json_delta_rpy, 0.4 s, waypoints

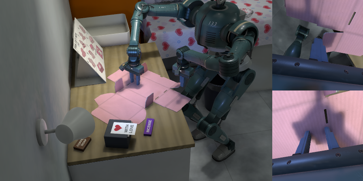R 524 -121 15, 2 0 -100, 32 -95 0, 36. L 338 96 46, -1 -1 -100, 31 -95 1, 0. Base. Camera 1228 1227 1102, -37 -71 -60, -86 51 -7

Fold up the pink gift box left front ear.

{"right": {"position": {"x": -3.1, "y": -2.4, "z": -21.9}, "rotation": {"roll": -0.4, "pitch": 0.6, "yaw": 0.2}}, "left": {"position": {"x": 16.8, "y": -48.5, "z": 25.3}, "rotation": {"roll": -1.1, "pitch": 0.0, "yaw": 0.0}}}
